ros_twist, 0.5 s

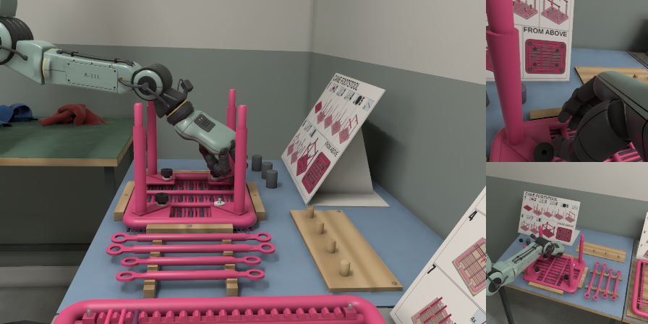R 615 80 58, 11 36 -93, 95 -30 0, 23, tips 22 40 146, 31 82 150, 8 82 150, -13 49 80. Base. Camera 834 -946 372, -17 95 -27, 98 18 3

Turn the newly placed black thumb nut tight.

twist: {linear: {x: -0.031, y: 0.021, z: -0.001}, angular: {x: 0.00, y: 0.00, z: 0.00}}
gripper: {position: 0.035}
thumb: {thumb_x: 0.000, thumb_y: -0.017, thumb_z: 0.005}
index: {index_x: 0.000, index_y: 0.000, index_z: 0.000}
middle: {middle_x: 0.000, middle_y: 0.000, middle_z: 0.000}
ring: {ring_x: 0.000, ring_y: 0.000, ring_z: 0.000}
cmd_vel: {linear: {x: 0.000, y: 0.000}, angular: {z: 0.000}}
